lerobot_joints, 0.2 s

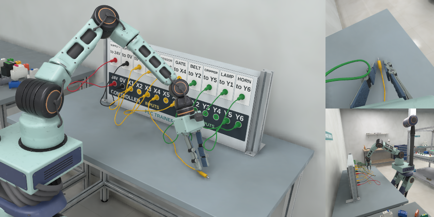R joints -7 56 -52 105 25 28 57, 404 -388 51, -14 -48 -86, -96 26 0, 27. Torso joints 347. Base. Camera -715 -863 796, 79 46 -41, 52 -85 6
{"j1.pos": -6.8, "j2.pos": 56.3, "j3.pos": -51.9, "j4.pos": 105.4, "j5.pos": 24.9, "j6.pos": 27.6, "j7.pos": 57.3, "grip.pos": 20, "t1.pos": 346.5, "forward.pos": 0.0, "left.pos": 0.0, "turn_left.pos": 0.0}

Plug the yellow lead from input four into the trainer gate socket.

{"j1.pos": -6.6, "j2.pos": 56.2, "j3.pos": -51.5, "j4.pos": 105.6, "j5.pos": 25.1, "j6.pos": 26.9, "j7.pos": 57.0, "grip.pos": 20, "t1.pos": 346.5, "forward.pos": 0.0, "left.pos": 0.0, "turn_left.pos": 0.0}
